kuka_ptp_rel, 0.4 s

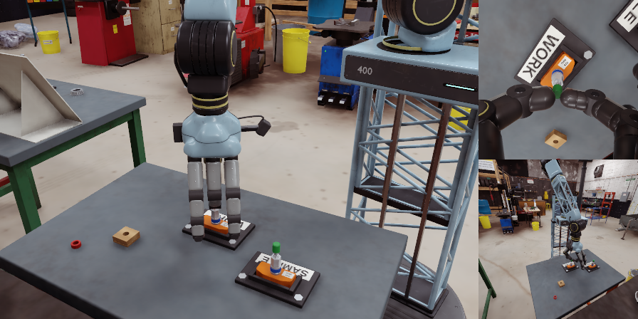R joints 46 45 42 119 -54 37 -12, 607 -122 932, -1 -1 -100, 69 72 -1, 5, tips 0 -16 158, 30 95 176, 0 12 160, -30 95 176. Torso joints 597. Camera 1070 360 1353, -66 -60 -46, -66 75 -2

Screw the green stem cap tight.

PTP_REL {A1 -6.52, A2 -2.92, A3 -8.68, A4 -0.56, A5 9.61, A6 -4.13, A7 34.10}
GRIP(0.0)
SET_torso({t1 1.1})
